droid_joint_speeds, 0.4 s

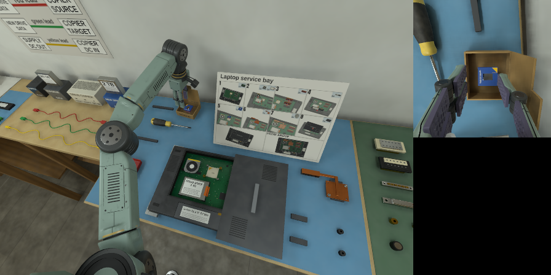R joints -33 106 92 48 84 101 84, 888 127 951, 0 12 -99, 99 -15 -2, 44. Torso joints 618. Base. Camera 342 -226 1562, 50 25 -83, 28 -95 -12

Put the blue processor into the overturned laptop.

[0.08, -0.07, 0.03, -0.13, 0.03, -0.05, 0.01, 0.64, 0.000, 0.000, 0.000, 0.000]
